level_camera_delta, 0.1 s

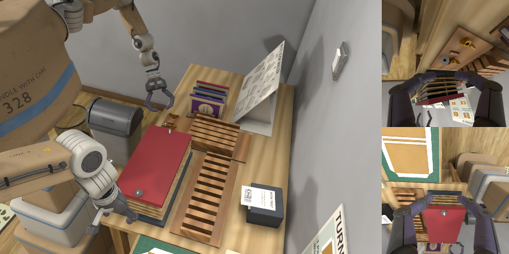R -151 714 383, 4 99 16, -96 0 29, 49, tips 0 -33 146, 0 33 147. L -74 841 962, 27 76 -59, 96 -15 25, 34, tips 0 25 130, 0 -25 131. Base. Camera 914, 4 69 72, 100 -6 0

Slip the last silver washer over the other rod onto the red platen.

R500500500500500500501t500500500i500500500 L502518494493500496501t500500500i500500500 B500500500
